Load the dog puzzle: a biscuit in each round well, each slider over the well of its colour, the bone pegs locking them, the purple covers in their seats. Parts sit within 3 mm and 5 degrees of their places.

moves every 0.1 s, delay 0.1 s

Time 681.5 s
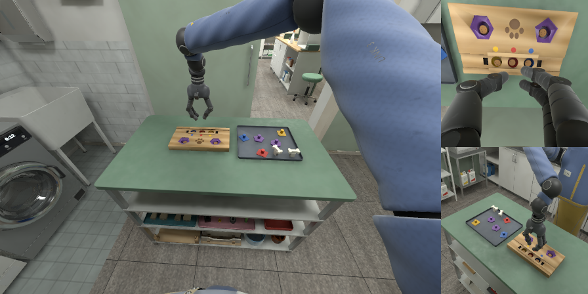C542 R470609432494600500400494507029t500473677i515525678m485525678e555496358

R485536497501500517500
R487537496501500515500m500505500e538540513
R492531497501500510500
R495521497
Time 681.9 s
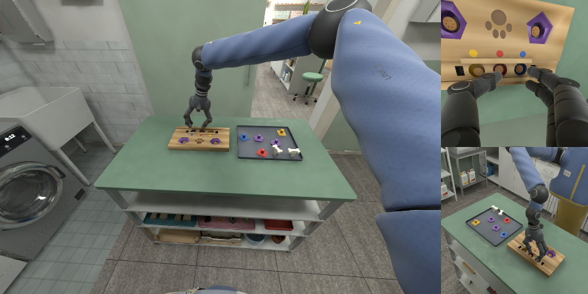C542 R465623431476597502403476507049t500463677i515535678m485535678e568509362

R497512498
R498504499
hold
hold
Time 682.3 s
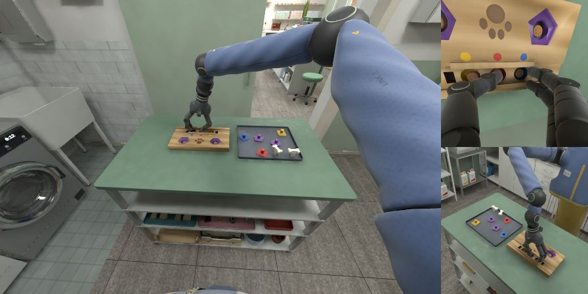C542 R464626431475597502403475506048t500465676i515535678m485535678e569512363

Rt500498501
Rt500497501
R498500498
R497500498t500496501
R497501498
R498499498
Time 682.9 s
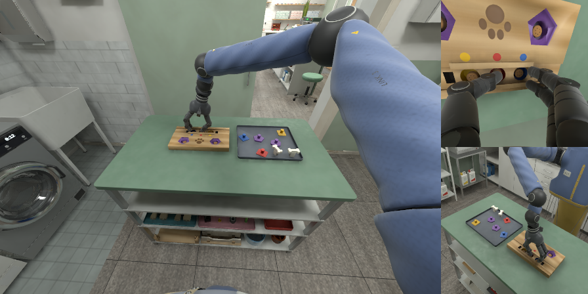C542 R464626431475597502403475506049t500464676i515535678m485535678e569512363

R500491498500500501500
R504482499
R520482499t500500499
R533490499t500501500e526492494
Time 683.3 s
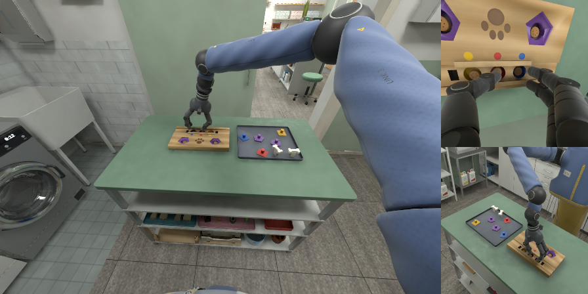C542 R467621431474597502404474506051t500461677i515535678m485535678e573509361

R532505500e523501497
R520514500t500501500
R508516499
R502510499
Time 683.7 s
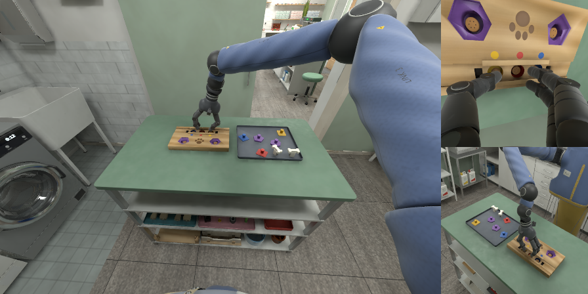C542 R477625431474596502404474506050t500463677i515535678m485535678e580511361

R499504499
hold
hold
R499501497
